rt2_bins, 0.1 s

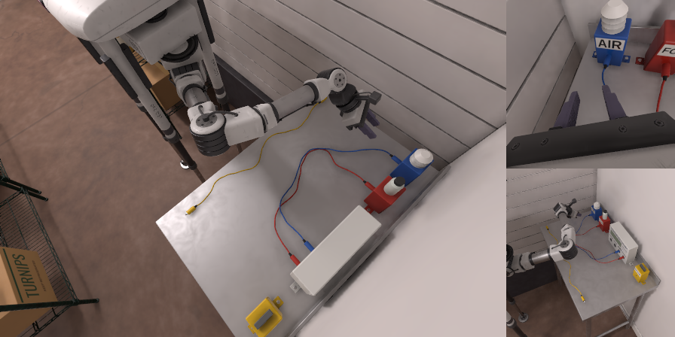R 809 282 98, 67 29 -69, 41 -91 2, 40. Base. Camera 920 -255 803, -37 23 -90, 69 72 -10

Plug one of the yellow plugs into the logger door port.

0 117 128 128 128 128 142 162 128 128 128
